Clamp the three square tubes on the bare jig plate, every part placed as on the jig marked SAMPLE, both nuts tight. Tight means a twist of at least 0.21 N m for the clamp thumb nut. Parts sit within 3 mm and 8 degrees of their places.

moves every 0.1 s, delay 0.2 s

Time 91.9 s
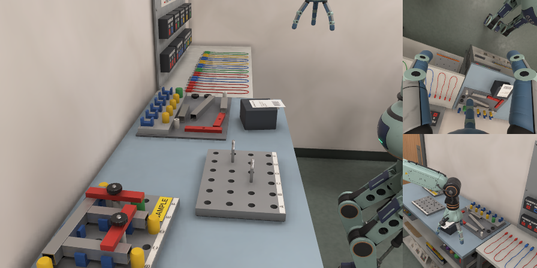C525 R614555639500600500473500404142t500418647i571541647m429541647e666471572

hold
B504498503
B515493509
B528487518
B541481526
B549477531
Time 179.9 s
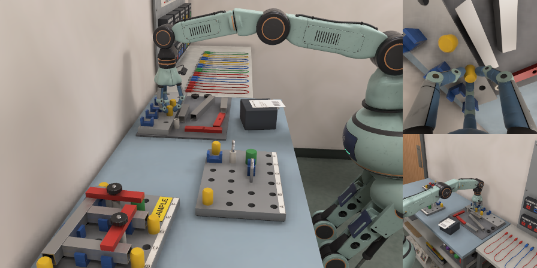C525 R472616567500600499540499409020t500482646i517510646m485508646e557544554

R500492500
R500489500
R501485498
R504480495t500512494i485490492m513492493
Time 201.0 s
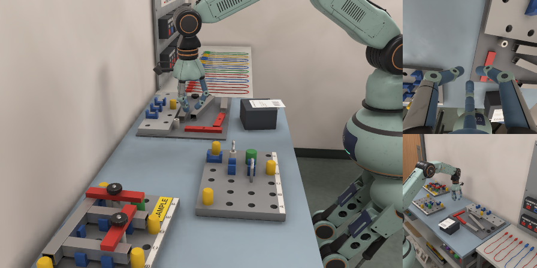C525 R491599525501600506547495588027t500479647i519510647m481511647e572509532

R483521535498507501500
R488521525499504501500
R492520516499503501500
R496516508
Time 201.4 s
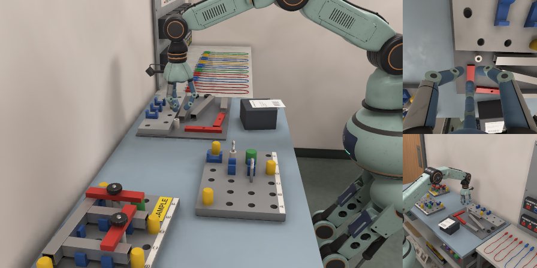C525 R482606543501600502557498582027t500479647i519510647m481511647e565519541

R498511503
R500506501
R500503500
hold
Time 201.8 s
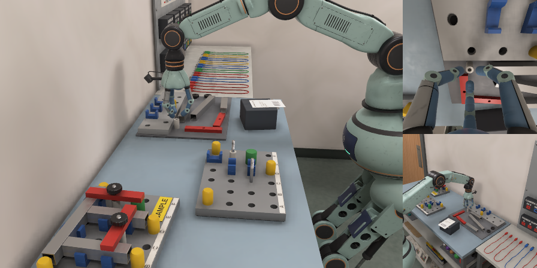C525 R480613548500600501560499580027t500479647i519510647m481511647e563525544

hold
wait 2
R500503500
R500506500
R499508500
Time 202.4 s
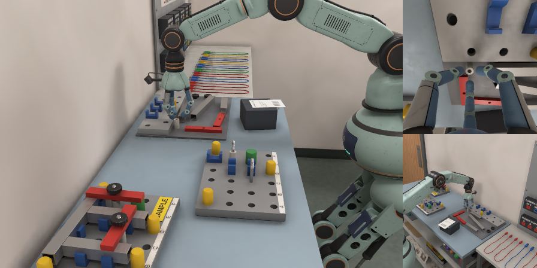C525 R480614548500600501559499580027t500479647i519510647m481511647e562525544

R499507500
R500507500
R500506500
R500504500
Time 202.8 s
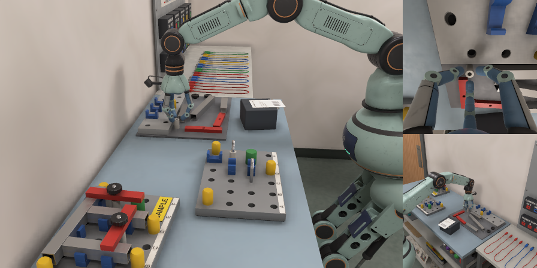C525 R480617548500600501559499580027t500479647i519510647m481511647e562527544

R500502500
hold
hold
Rt500505500i495498500m504498500
